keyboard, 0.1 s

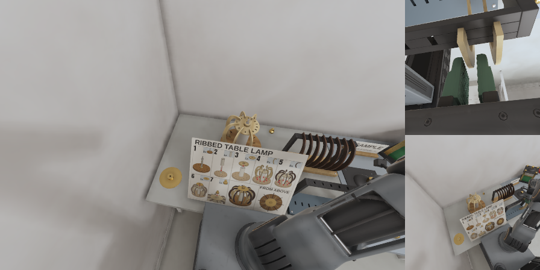R 568 541 138, -5 96 -26, 98 1 -18, 14. Base. Camera 737, 0 79 62, 100 0 0

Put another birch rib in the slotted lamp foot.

> f5
